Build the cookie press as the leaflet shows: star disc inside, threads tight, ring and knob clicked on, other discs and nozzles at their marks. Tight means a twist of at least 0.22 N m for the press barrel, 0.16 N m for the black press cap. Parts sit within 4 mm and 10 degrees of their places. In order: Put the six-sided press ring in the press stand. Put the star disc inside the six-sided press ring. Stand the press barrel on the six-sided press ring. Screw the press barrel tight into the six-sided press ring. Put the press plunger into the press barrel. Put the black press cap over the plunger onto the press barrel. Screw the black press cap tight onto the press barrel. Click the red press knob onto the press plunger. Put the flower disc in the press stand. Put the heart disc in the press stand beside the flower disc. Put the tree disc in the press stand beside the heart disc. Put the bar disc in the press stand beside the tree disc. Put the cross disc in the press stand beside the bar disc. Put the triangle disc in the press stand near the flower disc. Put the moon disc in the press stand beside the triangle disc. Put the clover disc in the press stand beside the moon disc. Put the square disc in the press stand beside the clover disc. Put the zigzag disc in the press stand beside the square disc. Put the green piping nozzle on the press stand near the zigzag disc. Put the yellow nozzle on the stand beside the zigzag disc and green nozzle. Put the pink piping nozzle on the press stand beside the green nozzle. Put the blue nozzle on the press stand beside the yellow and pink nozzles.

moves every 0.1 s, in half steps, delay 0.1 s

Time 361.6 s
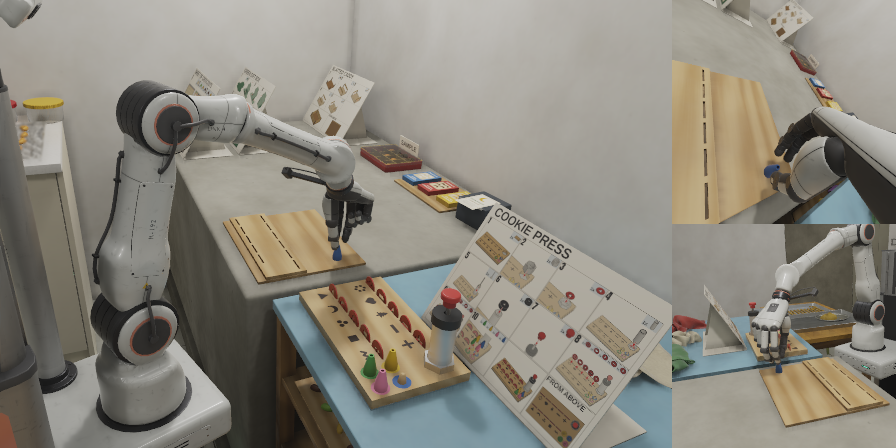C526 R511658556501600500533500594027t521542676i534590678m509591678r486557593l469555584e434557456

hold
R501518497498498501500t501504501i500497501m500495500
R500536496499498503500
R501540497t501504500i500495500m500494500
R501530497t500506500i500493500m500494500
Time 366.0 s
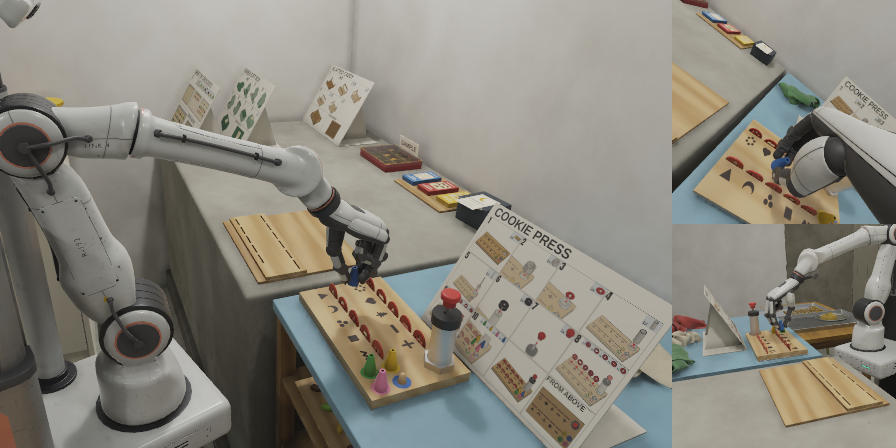C526 R519646488503600501593497536011t521550676i534583678m509582678r486561579l469560572e394559433

R529500414495536498500
R532500415495536498500
R533500419495534498500
R535500418496536500500
R536500420496536500500
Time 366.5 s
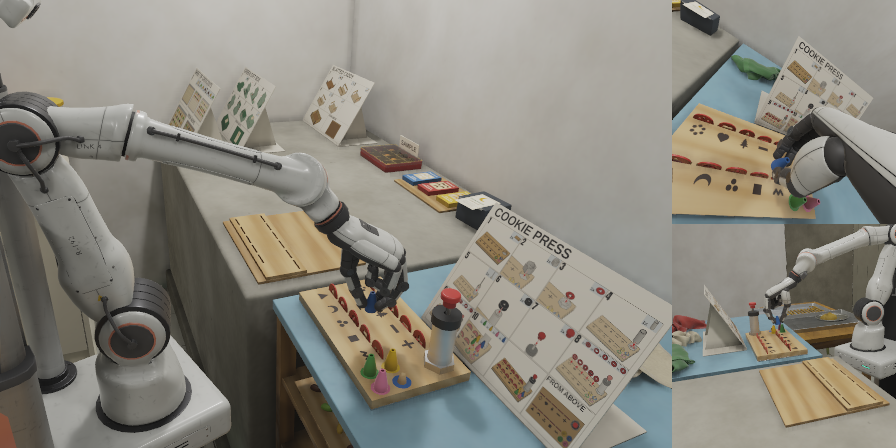C526 R527646466503600499600497504011t521550676i534583678m509582678r486561579l469560572e395559438

R536504420495536498500
R537510417497536497500
R534526421497530497500
R530540431495524498500
R519544454495516498500
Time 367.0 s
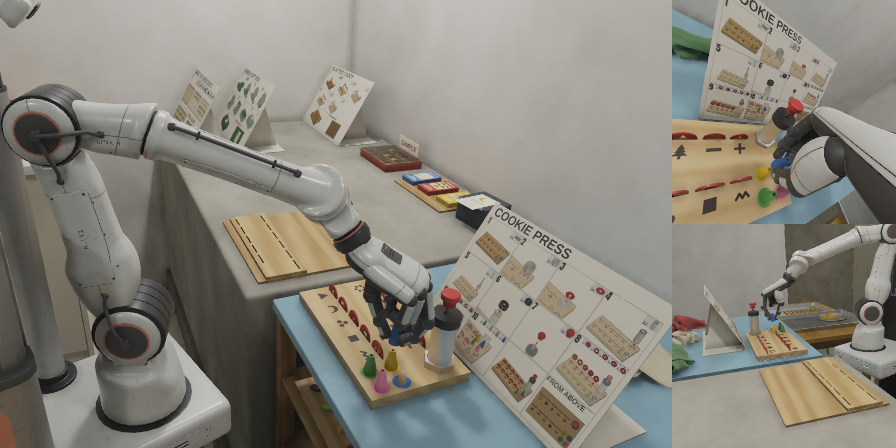C526 R537650444503600497596496473011t521550676i534583678m509582678r486561579l469560572e404556442

R511538475495508498500
R503522492
R501508497497502499500
Rt504519494i498488496m499489495
Rt504515495i498490496m500491496
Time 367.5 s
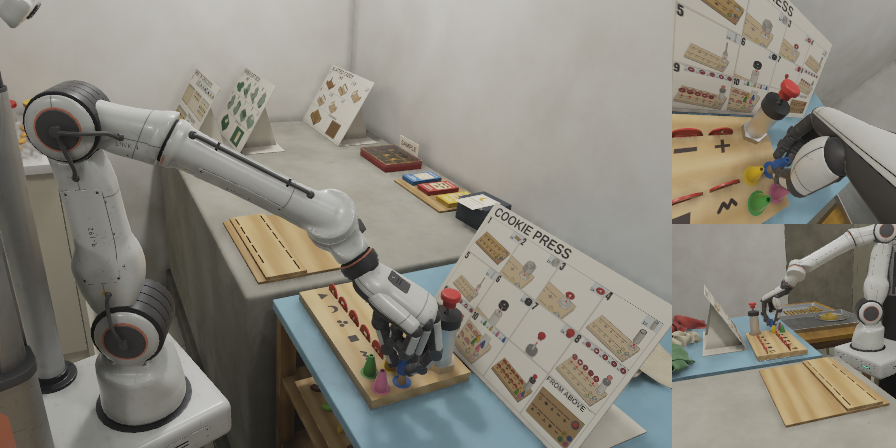C526 R539656439503600495594495467011t521550676i534583678m509582678r486561579l469560572e407556443

hold
Rm500492496
Ri498491497
hold
hold
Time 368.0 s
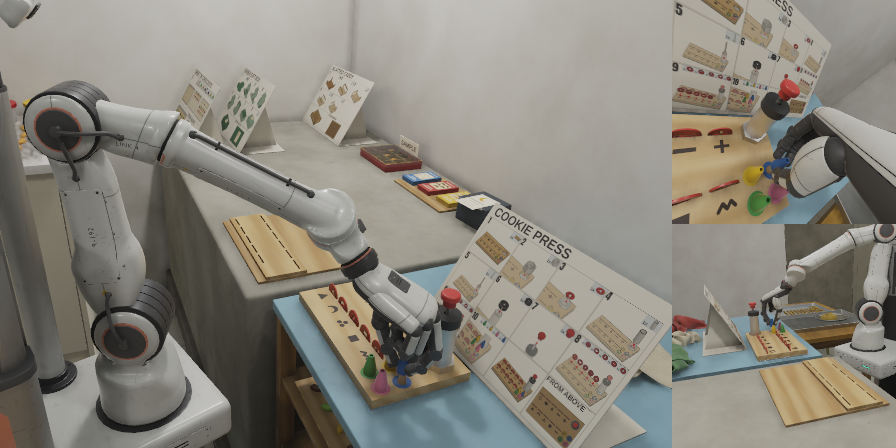C526 R539656439504600495594495468011t522549676i534583678m509582678r486561579l469560572e407556443

hold
R501498502
hold
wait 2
R500506500499500503500
R500514500500500504500
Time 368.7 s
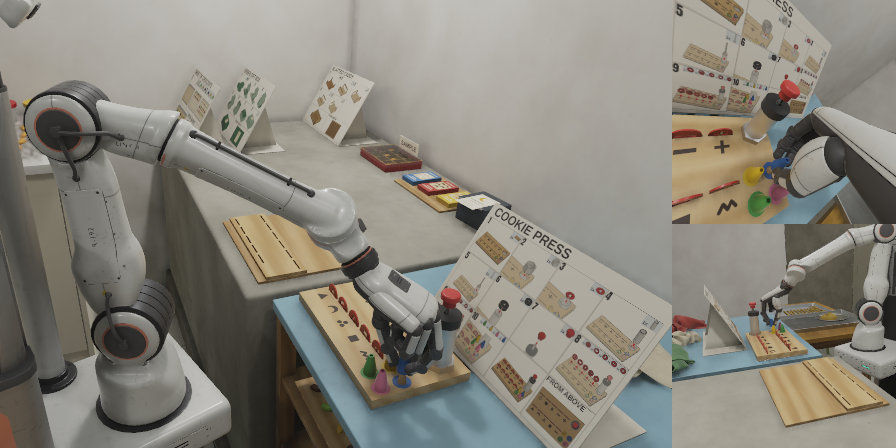C526 R539656439503600494594495468011t522550676i534583678m509582678r486561579l469560572e408556443

R502520499
R500522500
R500520500
R500514500
R499508498
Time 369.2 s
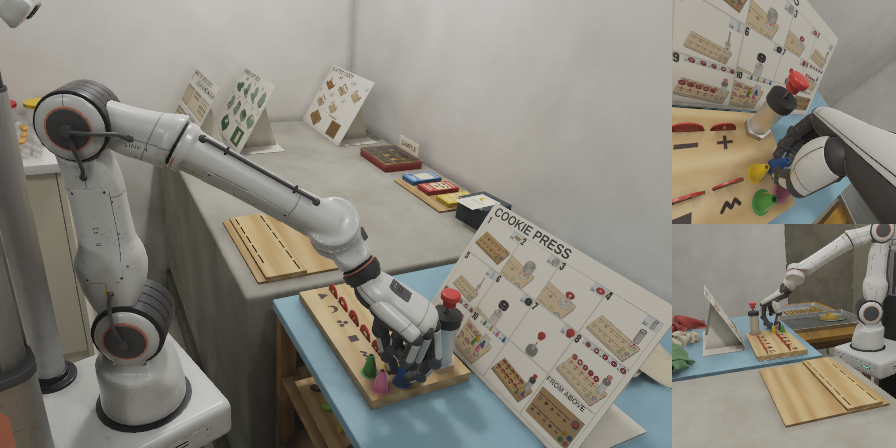C526 R539662439501600494595497468011t522550676i534583678m509582678r486561579l469560572e411555443

hold
hold
hold
Rt501508498i499495499m500496499
R500500500t501500500i500499500m500499500
Rt500499500i500501500m500501500
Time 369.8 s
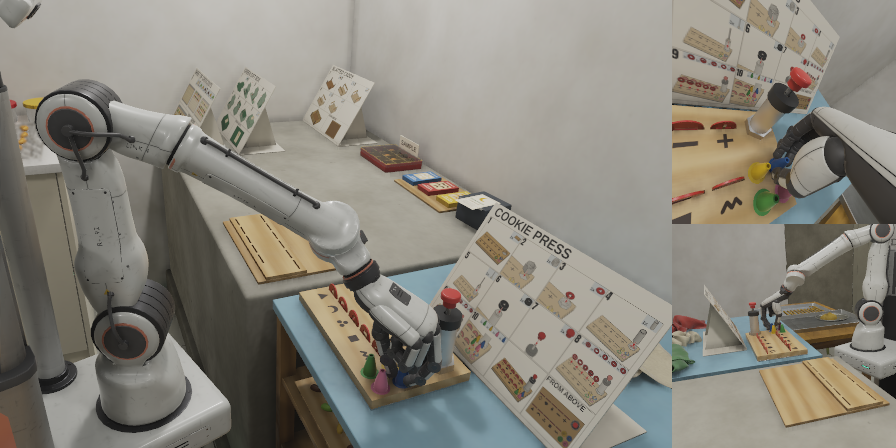C526 R539662439502600494595497468013t522549676i534583678m509582678r486561579l469560572e412555443

Rt500499500i500502500m500502500
Rt500499500i500502500m500503500
Rt500498500i500503500m500503500
Rt500494500i499506500m500507500r500497504l501497503
R498496501t500495500i499505500r500496505l500498504
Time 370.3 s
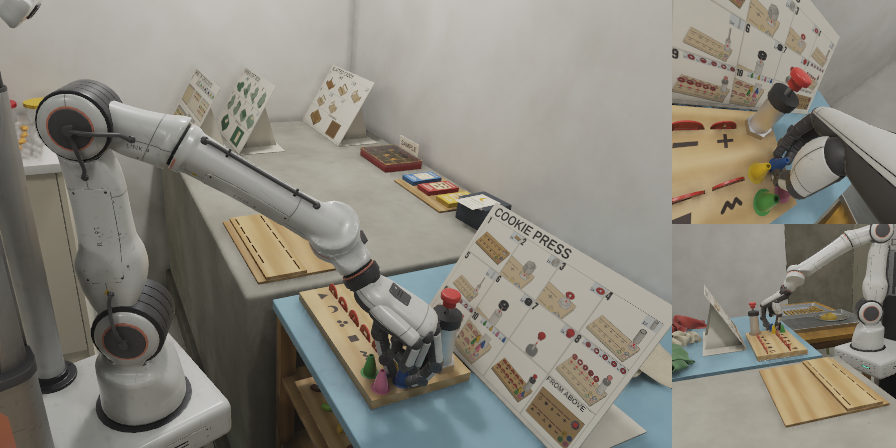C526 R539663439502600494595497468021t521545676i534588678m509587678r486561580l469559573e412555443

R498490501t500497500m500504500r500497510l501497508
R500480500l500499505
R500466500r500499505
R500460500r500500503l501500502
R500474500r500500503l501500502
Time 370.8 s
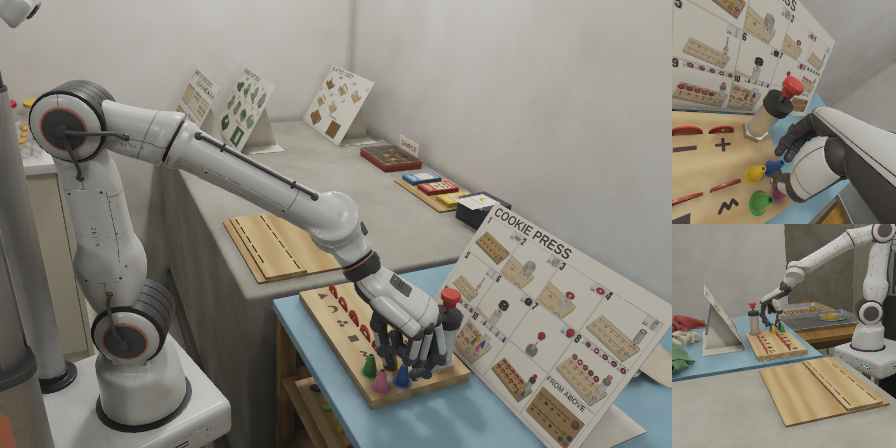C526 R539656439502600494595496467028t521542676i533591678m509591678r486557591l469556581e408556443

R500490500r500500503l501500502
Rl500500502
hold
R500498500t500497500i500503500m500503500l500499502
R499482498t500492500i500508500m500508500
R499460498t500487500i500513500m500513500
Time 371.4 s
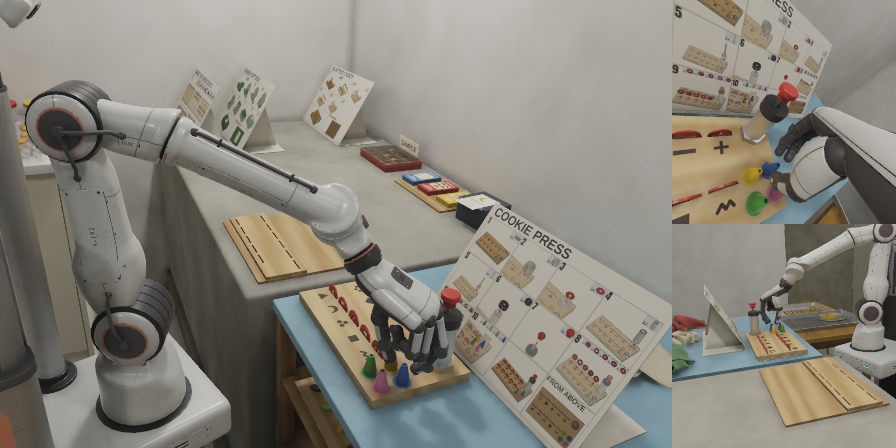C526 R539654439501600494595497468031t521540677i533593678m509593678r486557594l469556584e408556443

R501434493t500487500i500513500m500513500l501500500
R504416485
R505404478
R505402473
R509418456
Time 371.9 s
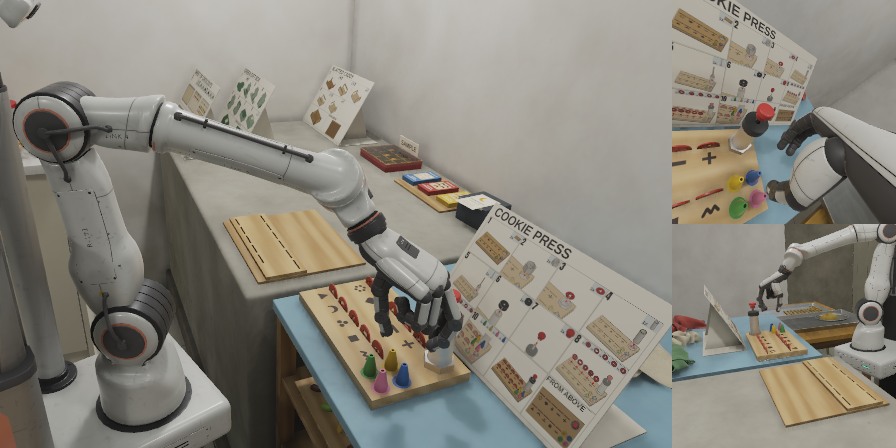C526 R540634435502600494594496467060t521526676i533607678m509607678r486557594l470555584e403557443

R514440443
R513468446
R510488458498500501500
R505498478
hold
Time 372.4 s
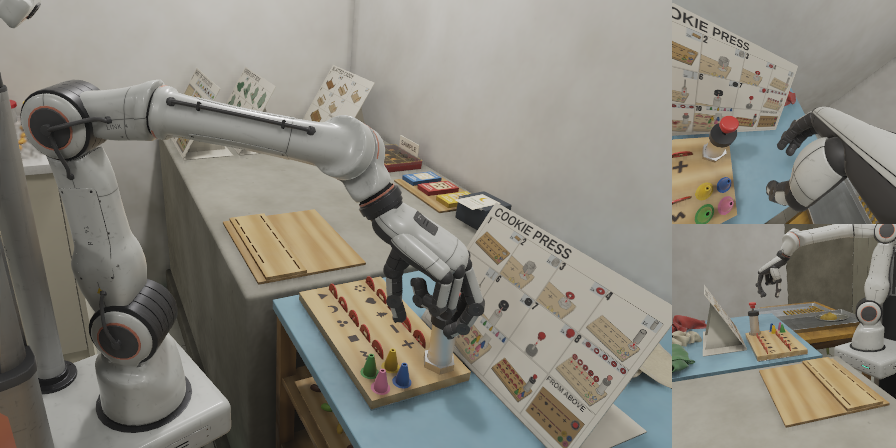C526 R543623423501600494595497468060t521526677i533607678m509607678r486557594l470555584e407556445

R500500500
hold
hold
hold
hold
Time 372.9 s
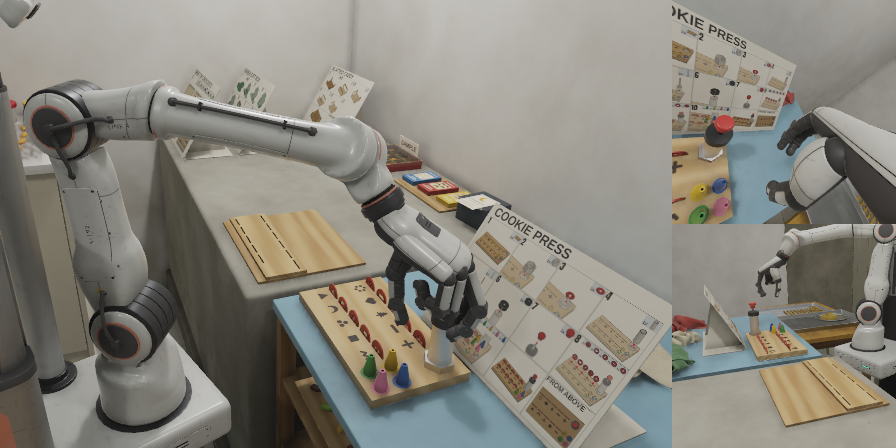C526 R543623423501600494595497467060t521526677i533607678m509607678r486557594l470555584e407556445

hold
hold
hold
hold
hold
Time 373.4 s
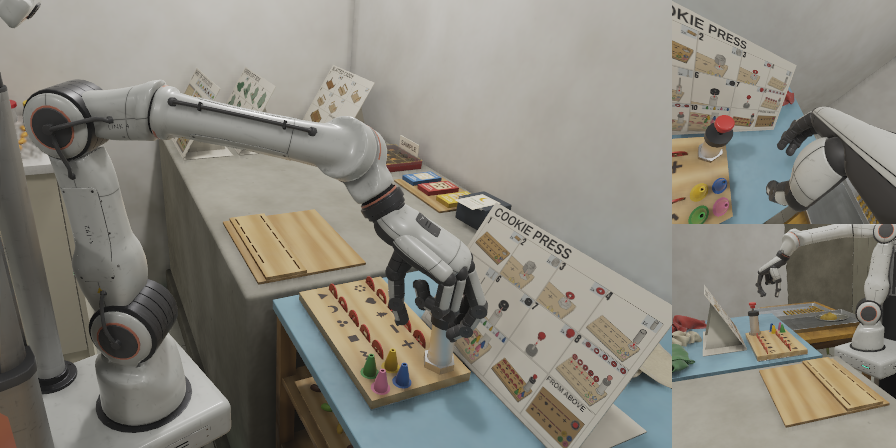C526 R543623423501600494595497467060t521526677i533607678m509607678r486557594l470555584e406556445

done
